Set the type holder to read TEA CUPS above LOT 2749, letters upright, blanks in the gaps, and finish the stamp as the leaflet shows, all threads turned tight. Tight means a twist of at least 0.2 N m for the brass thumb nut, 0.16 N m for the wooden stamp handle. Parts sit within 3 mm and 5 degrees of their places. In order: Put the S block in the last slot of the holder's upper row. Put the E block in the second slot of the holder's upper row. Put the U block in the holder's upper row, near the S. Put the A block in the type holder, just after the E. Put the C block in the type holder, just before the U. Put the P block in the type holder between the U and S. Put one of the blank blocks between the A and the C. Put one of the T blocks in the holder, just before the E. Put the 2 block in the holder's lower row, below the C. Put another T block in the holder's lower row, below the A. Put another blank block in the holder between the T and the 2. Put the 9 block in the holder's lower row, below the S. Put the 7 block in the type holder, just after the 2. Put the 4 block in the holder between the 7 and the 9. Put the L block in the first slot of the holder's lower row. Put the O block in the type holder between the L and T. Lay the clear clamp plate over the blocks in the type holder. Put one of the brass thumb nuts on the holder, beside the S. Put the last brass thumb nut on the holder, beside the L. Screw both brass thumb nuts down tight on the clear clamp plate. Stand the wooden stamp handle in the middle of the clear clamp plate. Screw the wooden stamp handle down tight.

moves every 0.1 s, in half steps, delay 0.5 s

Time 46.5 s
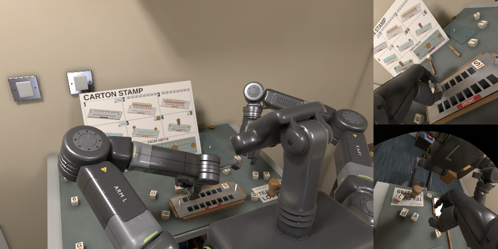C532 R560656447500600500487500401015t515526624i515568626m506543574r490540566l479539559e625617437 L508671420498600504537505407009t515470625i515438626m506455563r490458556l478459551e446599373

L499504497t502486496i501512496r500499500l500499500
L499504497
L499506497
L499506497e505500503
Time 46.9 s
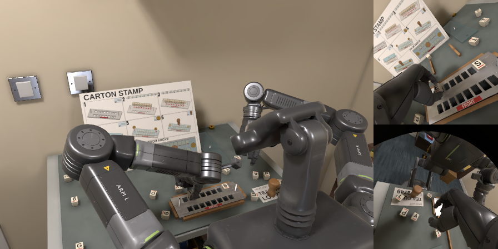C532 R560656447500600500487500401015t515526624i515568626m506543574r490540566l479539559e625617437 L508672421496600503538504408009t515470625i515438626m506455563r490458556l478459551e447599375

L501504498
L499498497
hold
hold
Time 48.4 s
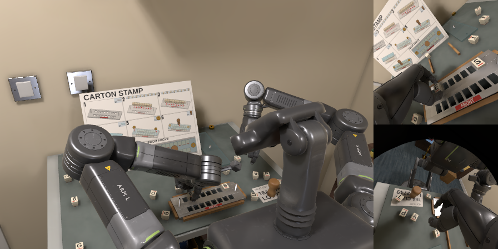C532 R560652447500600500487500401015t515526624i515568626m506543574r490540566l479539559e624616437 L507673421496600503538504408009t516470625i515436626m506455563r490457556l478458551e447599375

R501454498e491450487 L572454502501518498500m500499504r500500503l500500503e542474518
R502472496e494468490 L607476504501526498500m500500506r500502506l500501504e567480540
R501488498e495484496 L624492505501530498500r500501504l501502506e583492550
R500494500 L628494507501530498500t500499500m500503505r500503504
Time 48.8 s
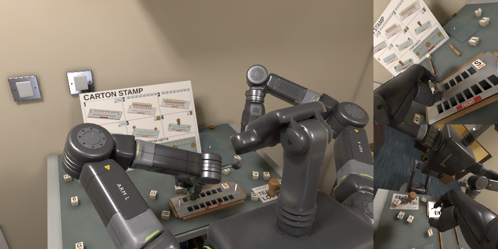C532 R560636447500600500487500401015t515526624i515568626m506543574r490540566l479539559e621607435 L508670421496600503538504408013t515473625i515434626m506455563r490457556l478458551e447597374

L624498505502530496500m500502504r500502504l501501502
L617500502502530496500m500501504l501500502
L596506500501526498500e559536538
L573512500501518498500r500499501e541556538
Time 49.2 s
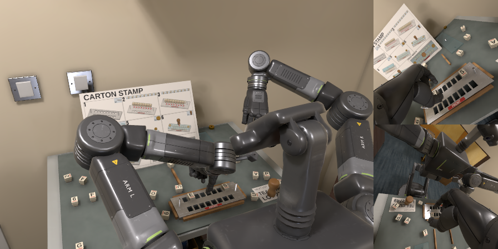C532 R560628447500600500487500401015t515526624i515568626m506543574r490540566l479539559e620600433 L525662421497600503524504403017t515475625i515431626m506455568r490458560l477459554e460593381

L540520500501510498500m500499501r500499501l500501501e522558528
L513520500e505538516
L499514497e498524508
Le496510503
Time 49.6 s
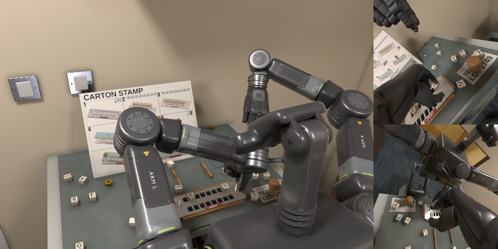C532 R560628448500600500487500401015t515526624i515568626m506543574r490540566l479539559e620600433 L549662423499600504505504400015t515474625i515431626m507457572r490461564l478460558e474594388

hold
hold
hold
hold
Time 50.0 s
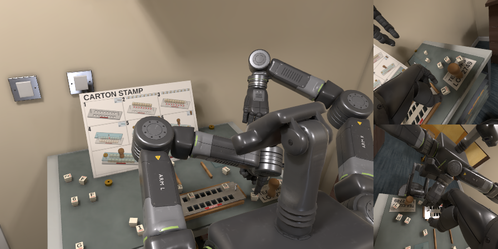C532 R560628448500600500487500401015t515526624i515568626m506543574r490540566l479539559e620600433 L559667423500600504496504400015t515474625i515431626m507456574r490460566l478461560e479605394

R497498496 L497498501
R495498496
hold
hold
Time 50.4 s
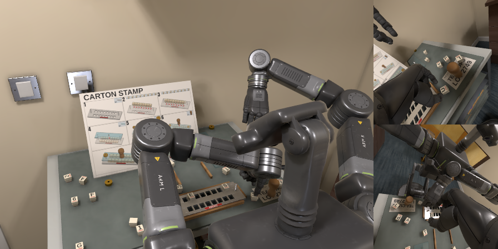C532 R560628447500600500487500401015t515526624i515568626m506543574r490540566l479539559e620599433 L559667423500600504496504400015t515474625i515431626m507456574r490460566l478461560e479606394

hold
L502506496i500501500
L504518495e500526509
L504528495e502548514
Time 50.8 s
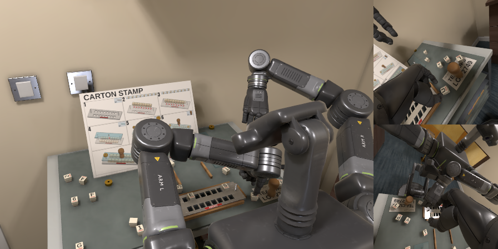C532 R560628447500600500487500401015t515526624i515568626m506543574r490540566l479539559e620599433 L559667424500600504496504400015t515474625i515431626m507456574r490460566l478461560e479606394

L504530495e502554514
L502524496e499548511
L501516498e499536506
L499508497
hold
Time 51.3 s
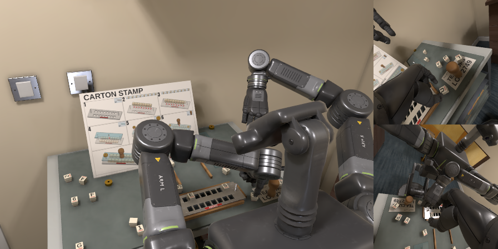C532 R559628447500600500487500401015t515526624i515568626m506543574r490540566l479539559e620600433 L559670423500600504496504400015t515474625i515432626m507456574r490460566l478461560e480611396

hold
hold
Rt500498500i500502500 Lt500497500i500504500
Lt500494500i500506500
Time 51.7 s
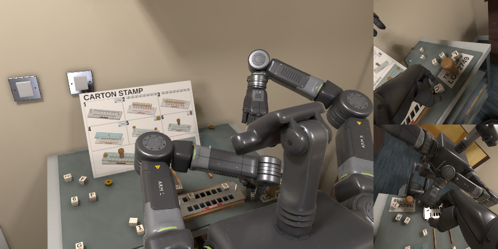C532 R559628447500600500487500401015t515526624i515568626m506543574r490540566l479539559e620599433 L560675423500600504496504400015t515474625i515432626m507456574r490460566l478461560e480618397

Li500507500
L499498497t499495500i500507500
Lt500495500i501507500
Lt500496499i501505499
Lt501492497i502508496m500500498r500500498l501499498
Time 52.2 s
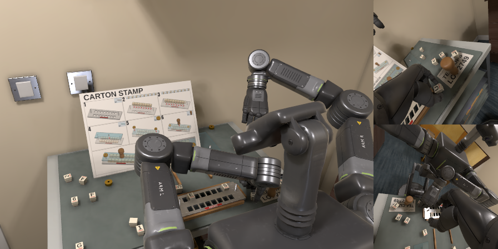C532 R559628448500600500487500401017t515524624i515570626m506543574r490540566l479539559e620600433 L560675423500600504496504400011t515472625i515435626m507456574r490460566l478461560e480618397

Lt501488496i502512495m500500497r500500497
L499496497l501499497
L499486497t501488497m500500497r500500497
L499474497503502499500m500500497r500500497l501500498
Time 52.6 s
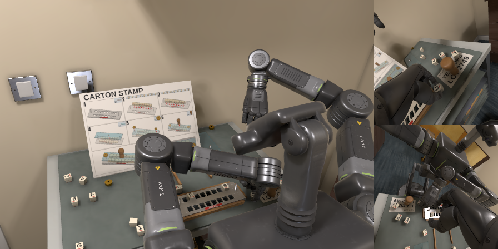C532 R559628447500600500487500401018t515524624i515570626m506543574r490540566l479539559e620600433 L560675423500600504496504400007t515469625i515439627m507456574r490460566l478461560e480618397

L492452498501506498500m500500497l500500498
L482436500500514500500m500500497r500500497l500500498
L462444504500536500500
L444464506500556500500m500500497r500499497l500499498
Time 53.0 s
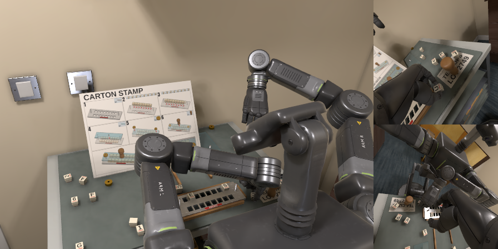C532 R559628448500600500487500401018t515524624i515570626m506543574r490540566l479539559e620600433 L560674423500600504496504400006t515469624i516440625m507456571r490460563l479460557e480618397

R500510500 L429484508500566500500
R504526500 L427494509500570500500m500500497r500499498l500499498e389530445
R510554503497500501500 L431498509500570500500e408530446
R515578505 L433500509500568500500
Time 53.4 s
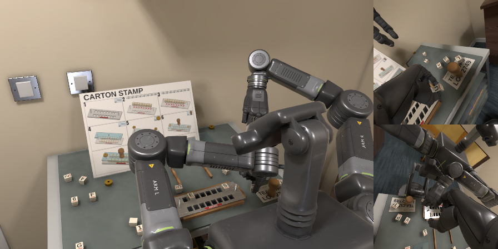C532 R560628447500600500487500401018t515524624i515570626m506543574r490540566l479539559e620600433 L556663424501600505482505402006t515469624i516440625m507456567r490460560l479460554e471614394

R519604507496500500500e526548506 L433504509500566500500t502488497m500499498r500499499l500499498
R522616506496500500500e526552506 L435510510500564500500
R520608505e519550507 L448526506502552501500
R513584504497500501500e511540505 L468538502502534501500t501488496r499499499
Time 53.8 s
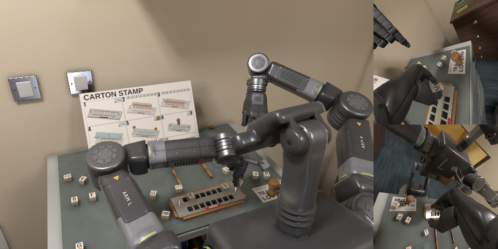C532 R560632448500600500487499401018t515524624i515570626m506543574r490540566l479539559e621601433 L543661426502600504443504418006t515468624i516439625m507456565r490459558l478459553e454618386

R506556501 L483536498500518500500
R501534498 L494524499
R499514497 L498512499
hold
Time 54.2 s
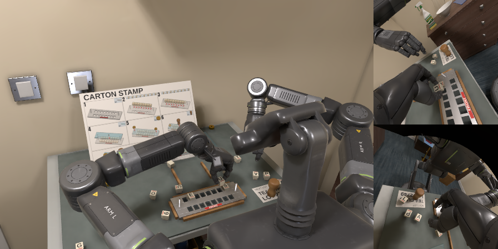C532 R565658450500600496487496401018t515524624i515570626m506543574r490540566l479539559e627613435 L529664428504600502410505456006t516468625i516439625m507455562r490458556l478458551e440628376

hold
hold
hold
hold
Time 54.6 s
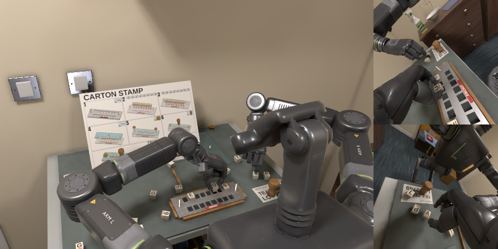C532 R565667450499600495487495401018t515524624i515570626m506543574r490540566l479539559e628618436 L527670428504600502407505463006t516468624i516439625m507455562r489458556l478458550e439633376

L500496496
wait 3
R499500497 L501500498
R502504496 L501500498502498501500
R502508496 L501500498501498503500
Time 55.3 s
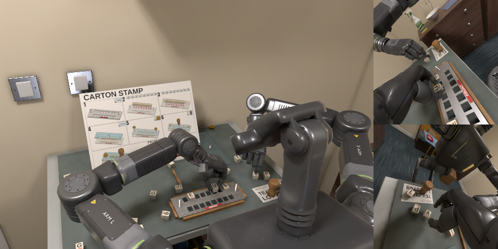C532 R565667450499600495487495401018t515524624i515570626m506543574r490540566l479539559e628618436 L527670428504600502407505463006t516468624i516439625m507455562r489458556l478458550e439632376

R504508497
R502510496
R502510496 L498500499
R502510496
R501508498 L499500497
R499508497
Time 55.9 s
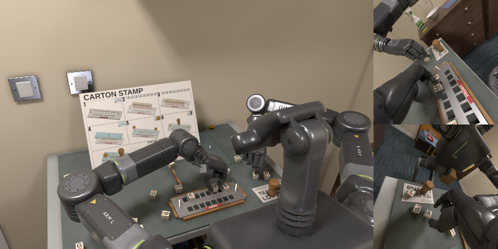C532 R566668450499600495487495401018t515524624i515570626m506543574r490540566l479539559e628618436 L527671428503600502407504462006t516468624i516439625m507455562r489458556l478458550e439632376

R499508497 L499500497
R500510496 L499500497
R499510497 L499502497
R499508497
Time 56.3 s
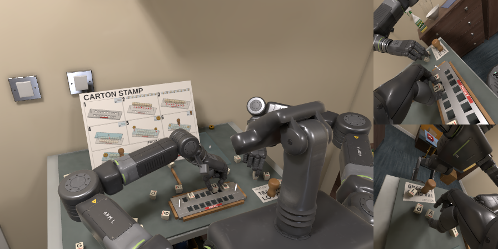C532 R566671450499600495487495401018t515524624i515570626m506543574r490540566l479539559e629620435 L527671428503600502407504463006t516468624i516439625m507455562r489458556l478458550e439632376

R499506497 L499504497
L499506497
L499508497
L501506498
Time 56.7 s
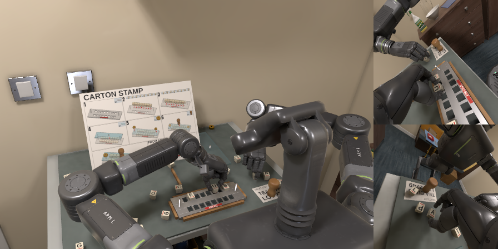C532 R566674450499600495487495401018t515524624i515570626m506543574r490540566l479539559e629621436 L527671428503600502407504463006t516468624i516439625m507455562r489458556l478458550e439633376

L501504498
hold
hold
Rt500501500i499498500 Lt501489497i501510497r500499500
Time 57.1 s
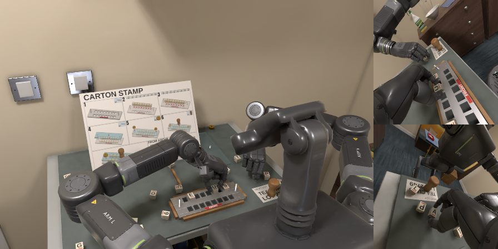C532 R566675450499600495487495401018t515524624i515570626m506543574r490540566l479539559e629621436 L527673428503600502407504463006t516468624i516439625m507455562r489458556l478458550e439633376

Rt500505500i500494500 Lt501495499i501505499
Ri500494500 Lt500501500i500499500r500501500
Rt500505500i500493499 Lr500501500
Rt500504500i500493500 Lt500502500i500498500
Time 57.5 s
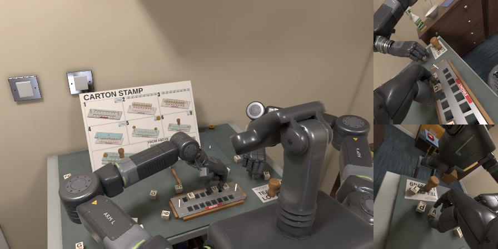C532 R566675450499600495487495401018t515524624i515570626m506543574r490540566l479539559e629621436 L527674428503600502407503463006t516468624i516439625m507455562r489458556l478458550e439634376

Rt500501500i500498500 Lt500502500i500498500
Rt501504499i501495499m500500499 Lt500503500i500497500
Rt501508498i502491497m500500497r500500498l500500498 Lt500502500m500500502r500500501l500501501
Rt501512497i502488496r500500497 Lm500501506r500501502l501503503
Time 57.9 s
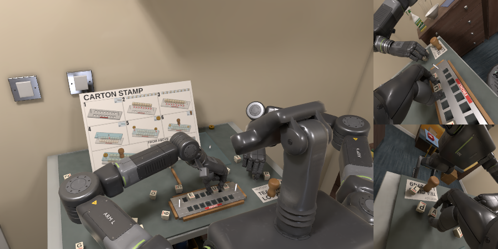C532 R566675450499600495487495401012t515528624i515565626m506543574r490540566l479539559e629621436 L527674428503600502407504463008t516469624i516438626m507455562r490458556l478458550e439634376

Rm500500497l501500497 Lr500501506l500501504
Rt501513496i501488496m500500497r500500497 Li499499500m500503506r500501505l501502505
R499488497m500500497r500500497l501500498 Lm500502504l501501505
R499476497t501513497m500500497l500500498e498486499 Lt499500500m499501504r500500502l501501504
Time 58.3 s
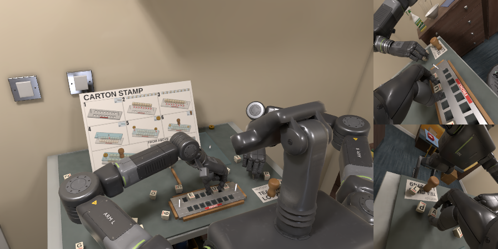C532 R566675450499600495487495401010t515528625i515563626m506543574r490540566l479540559e629621436 L527674428503600502407504463012t516472624i516435626m507455562r490458556l478458550e439634376

R495456496502506501500t501512497i502489497m500500497r500500497l500500498e502476496 L499488497r500500502
R488438492500514500500e503472495 L497476496r500500502l500500502
R474440485500534500500m500500497r500500497l500500498e511478492 L487456494m500499502r500500502
R460462478500556500500e524486487 L471440490499498502500r500500502
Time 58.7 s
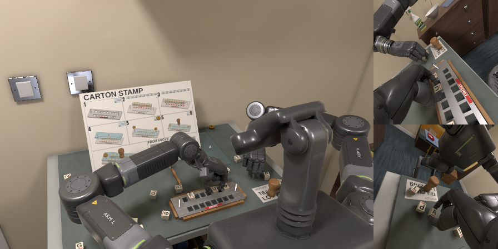C532 R566675450499600495487495401009t515529624i515562625m506544570r491540562l479540556e629621436 L527674428503600502407504463012t516473624i515434626m507457569r490459561l478461555e439634376

R452478472500570500500t501513497m500500497r499501498l500501498e532490485 L437440483499496502500
R448490470500574500500e536490482 L400454473499496502500m500499501
R445494471500576500500 L376466466497494501500
R445498471500574500500m500501499r500502499l500501499 L376474466497494501500e446496415
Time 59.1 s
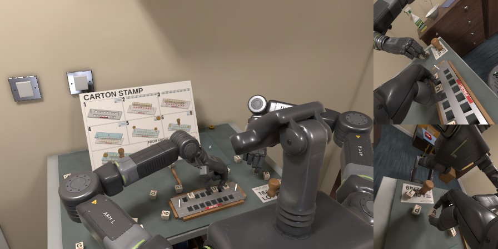C532 R565665449499600495479495402009t515529624i516562626m506544567r491540559l479540554e631616434 L527671428503600502407504463012t515473624i515433626m506458572r490459564l479461559e439632376

R448498470501574503500 L392480469498496504500m500500501e458496426
R450500471501576503500 L409484476498496504500e470498438
R449500473502576501500 L435488482e481500457
R447500472502574501500 L459492489
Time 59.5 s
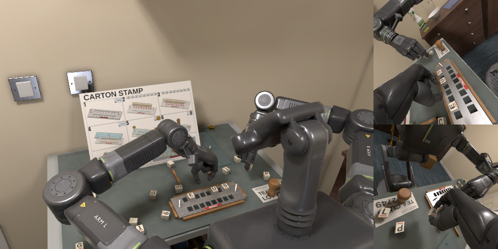C532 R554661444498600497435496425009t515529624i516562626m506544564r490541557l479541552e637614431 L511660424502600502408502460012t515473624i515433626m506457573r490459565l478461559e429628363

R452500472501568503500e470422483 L478496494
R459498475501558503500e459410480
R464498478502552501500
R466498479502550501500e441430484
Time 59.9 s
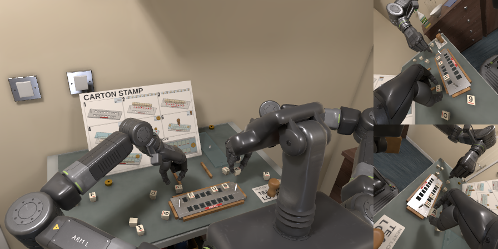C532 R543661438496600498405496470009t515529624i516562626m506545563r490542556l478541551e641607427 L489656419501600501410501457013t515473624i515433626m506457574r490459565l478461559e421628349

R466498479500550500500e445462499
R465498481499552502500e444490515
R460500478499560502500e427496522
R452500474502568501500
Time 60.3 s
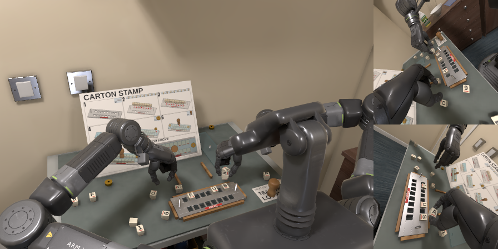C532 R533662433496600501401496516009t515529624i516562626m506545563r490542556l478541551e632590423 L485655418500600501410501457012t515473624i515433626m506457574r490459565l478461559e421628348

R449502473502572501500
R449506473501572503500
R459520475501560503500e377484482
R470532483500542500500
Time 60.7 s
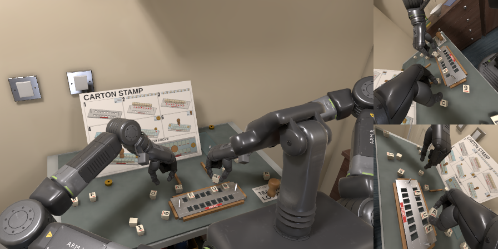C532 R526662429496600502414496551009t515529624i516562626m506545563r490542556l478541551e619585425 L485655418500600501410500457012t515473624i515433626m506457574r490459565l478461559e421628348

R487534491500524500500
R497528496e473524514
R504516500e493522514
hold
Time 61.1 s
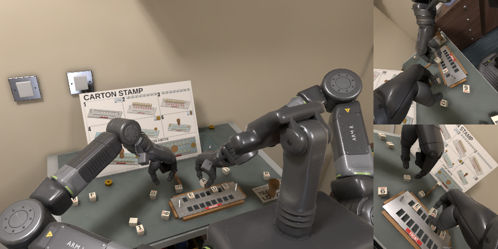C532 R515663424497600504450495587009t515529624i516562626m506545563r490542556l478541551e593580423 L485655418500600501410500457012t515473624i515433626m506457574r490459565l478461559e421628348

hold
hold
R501498498
hold
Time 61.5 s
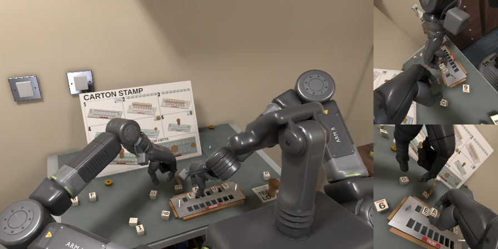C532 R512670422498600505464495593009t515529624i516562626m506545563r490542556l478541551e585583425 L485655418500600501410501457012t515473624i515433626m506457574r490459565l478461559e421628348

R504498500 L504498500
hold
R504498500 L504498500
hold
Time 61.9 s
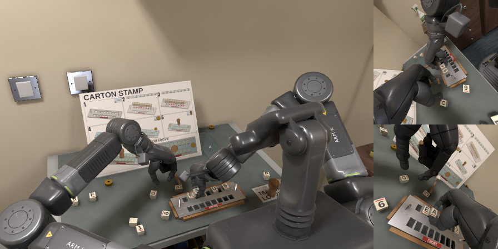C532 R512670422498600505464495593009t515529624i516562626m506545563r490542556l478541551e585584425 L485655418500600501410501457012t515473624i515433626m506457574r490459565l478461559e421628348

hold
hold
R503500499498502499500
R502500501499502497500
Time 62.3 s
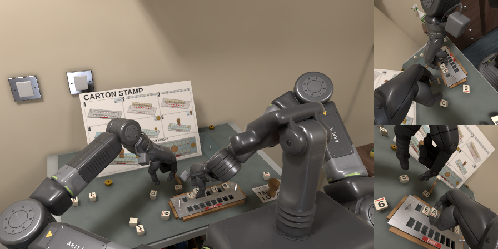C532 R512671422498600505463495593009t515529624i516562626m506545563r490542556l478541551e585584425 L485656418500600501410501457012t515473624i515433626m506457574r490459565l478461559e421628348

R502502501
R503502499
R503502499
R503504499
R503506499
R503506499
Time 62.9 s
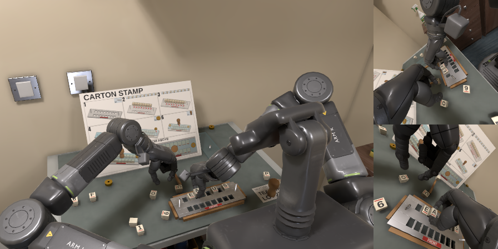C532 R512671423499600504464496593009t515529624i516562626m506545563r490542556l478541551e584584425 L485656418500600501410501457012t515473624i515433626m506457574r490459565l478461559e421628348

R503506499
R503506499
hold
R503498499
